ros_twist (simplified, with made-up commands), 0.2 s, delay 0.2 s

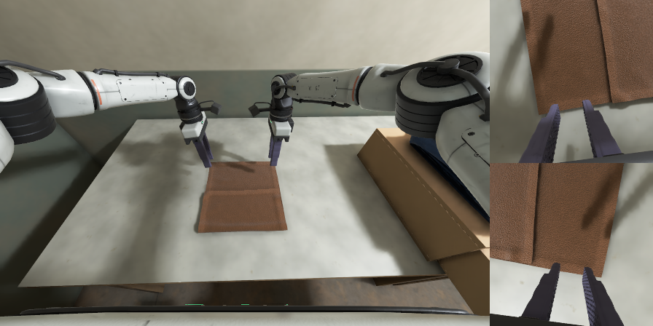R 567 -106 879, -13 1 -99, 99 2 -13, 35. L 559 136 880, -14 -14 -98, -99 -2 14, 35. Base. Head 0 49. Camera 148 0 1332, 66 0 -75, 0 -100 0

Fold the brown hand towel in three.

right_twist: {linear: {x: 0.073, y: 0.007, z: -0.090}, angular: {x: -0.03, y: -0.20, z: 0.04}}
right_gripper: {position: 0.035}
left_twist: {linear: {x: 0.077, y: -0.012, z: -0.094}, angular: {x: 0.22, y: -0.20, z: 0.01}}
left_gripper: {position: 0.035}
cmd_vel: {linear: {x: 0.000, y: 0.000}, angular: {z: 0.00}}
head: {pan: 0.00, tilt: 0.00}
